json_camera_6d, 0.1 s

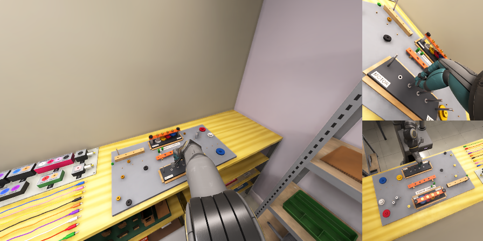R -19 220 649, 0 83 55, -44 -50 75, 0, tips 13 34 105, 20 43 106, 5 43 104. Base. Camera 625, 0 -83 -55
{"arm": {"position": [-0.019, 0.220, 0.649], "rotation": [-0.898, 0.240, -0.369, -0.440, -0.496, 0.748], "gripper": 0.000, "thumb": [0.013, 0.034, 0.105], "index": [0.020, 0.043, 0.106], "middle": [0.005, 0.043, 0.104]}, "base": [0.000, 0.000, 0.000]}

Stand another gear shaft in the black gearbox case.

{"arm": {"position": [-0.019, 0.221, 0.649], "rotation": [-0.898, 0.239, -0.369, -0.440, -0.496, 0.749], "gripper": 0.000, "thumb": [0.014, 0.034, 0.104], "index": [0.021, 0.042, 0.106], "middle": [0.006, 0.043, 0.105]}, "base": [0.000, 0.000, -0.001]}
